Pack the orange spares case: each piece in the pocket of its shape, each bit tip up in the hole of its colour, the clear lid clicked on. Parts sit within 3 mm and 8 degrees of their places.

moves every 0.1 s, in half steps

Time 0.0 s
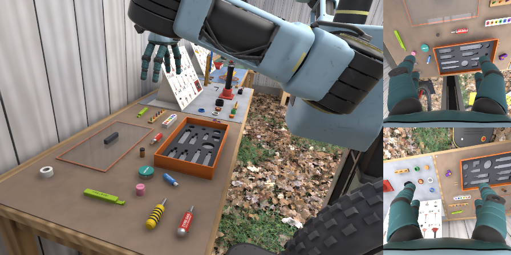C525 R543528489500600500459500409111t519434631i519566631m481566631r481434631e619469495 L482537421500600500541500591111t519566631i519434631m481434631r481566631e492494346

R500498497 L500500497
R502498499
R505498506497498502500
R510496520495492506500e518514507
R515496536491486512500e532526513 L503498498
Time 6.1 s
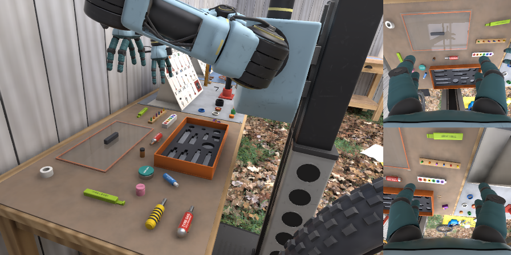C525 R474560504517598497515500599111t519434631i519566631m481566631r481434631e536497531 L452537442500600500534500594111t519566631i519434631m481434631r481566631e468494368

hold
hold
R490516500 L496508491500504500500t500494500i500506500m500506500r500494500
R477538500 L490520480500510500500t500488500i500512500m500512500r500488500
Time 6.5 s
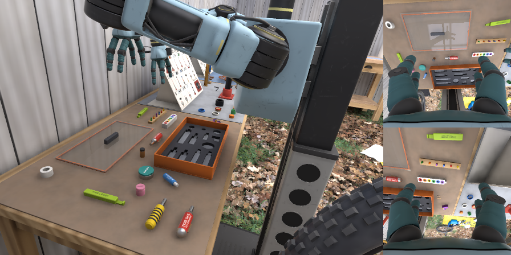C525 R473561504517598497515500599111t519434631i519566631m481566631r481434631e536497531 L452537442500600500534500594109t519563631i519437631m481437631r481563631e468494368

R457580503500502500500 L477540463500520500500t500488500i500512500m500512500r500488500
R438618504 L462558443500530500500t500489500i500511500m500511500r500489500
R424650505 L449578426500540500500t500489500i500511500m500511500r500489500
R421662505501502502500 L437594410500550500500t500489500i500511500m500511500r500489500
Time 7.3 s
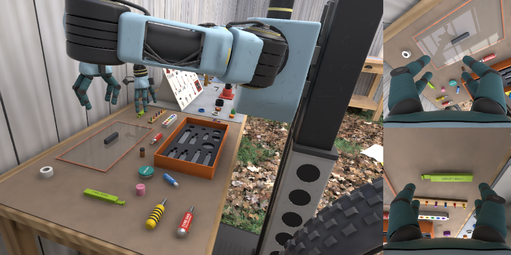C525 R456595506519598497517500599111t519434631i519566631m481566631r481434631e518516518 L434564417500600500574499567054t519534631i519463632m481463632r481537631e467507348

L413624373498570501500t500488500i500512500m500512500r500488500
L414626374498570501500t500489500i500512500m500512500r500488500
L418616382498566501500t500494500i500511500m500511500r500489500e513542468
L424604390500562503500t500496500i500506500m500506500r500494500e510536477
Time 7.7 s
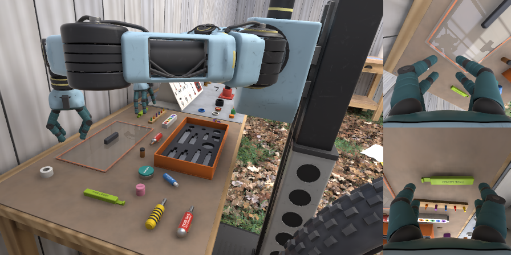C525 R455595506518598497517500599111t519434631i519566631m481566631r481434631e518517517 L421583398501600500593499536030t519523631i519476632m481476632r481524632e469515340

L432582401500556503500t500497499i500504499m500504499r500496499e508528487
L443562415500548503500t500499500
L456540435500536503500r500498500
L471526455500526503500i500501500m500501500r500499500
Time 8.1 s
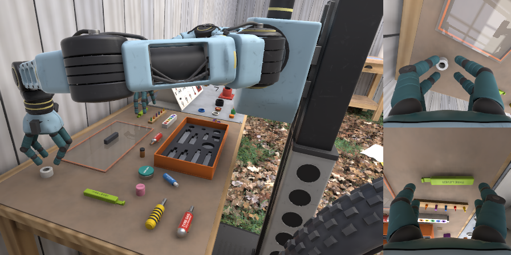C525 R455595505517598497517500599111t519434631i519566631m481566631r481434631e518517517 L412593385501600500599499512026t519521631i519479631m481479631r481521631e470519338

L482514473
hold
hold
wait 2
L503498500500500500500
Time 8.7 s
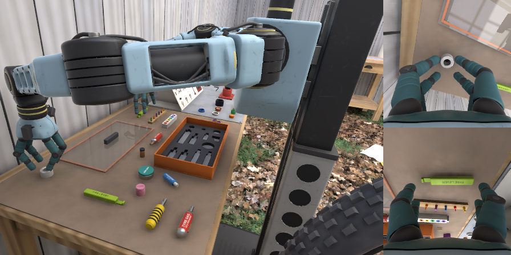C525 R455595506517598497517500599111t519434631i519566631m481566631r481434631e518517517 L410594383500600500600500507026t519521631i519479631m481479631r481521631e470520338

hold
R504498502
R502498503
hold
hold
R503500500
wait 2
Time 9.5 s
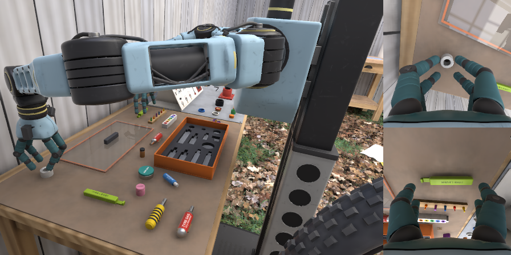C525 R455595506517598497517500599111t519434631i519566631m481566631r481434631e518517517 L410594383500600500600500508026t519521631i519479631m481479631r481521631e470520338

L502508503
L502520503t500494500i500505500m500505500r500495500
L502530503
L502532503t500494500i500505500m500505500r500495500
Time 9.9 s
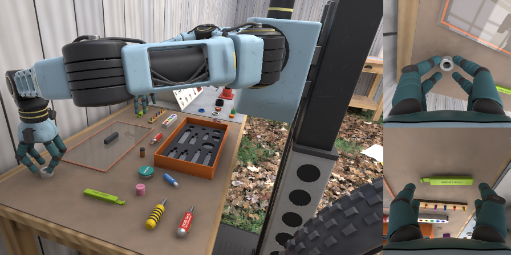C525 R455596506517598497517500599111t519434631i519566631m481566631r481434631e518517517 L410597383500600500600500507017t519517631i519483631m481483631r481517631e470521339

L501524502t500494500i500505500m500505500r500495500
Lt500494500i500505500m500505500r500495500
Lt500494500i500505500m500505500r500495500
Lt500494500i500505500m500505500r500495500
